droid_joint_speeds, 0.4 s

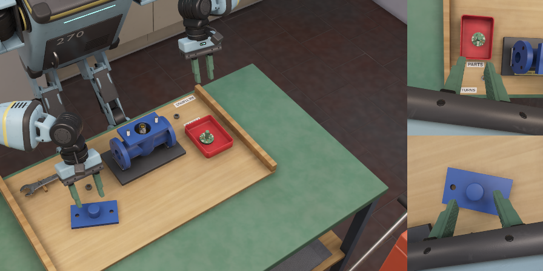R joints 112 47 -86 97 -114 75 54, 622 -258 76, 42 -1 -91, -2 -100 0, 55. L joints 132 45 -86 115 -95 88 61, 515 179 216, 38 -6 -92, -17 -99 -1, 30. Torso joints 396. Base. Camera 1468 -558 1341, -52 41 -75, 57 82 5

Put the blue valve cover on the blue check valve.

[-0.06, -0.06, -0.06, -0.13, -0.05, -0.12, -0.03, 0.50, 0.00, 0.00, 0.00, 0.00, 0.00, 0.00, 0.00, 0.73, 0.000, 0.000, 0.000, 0.000]
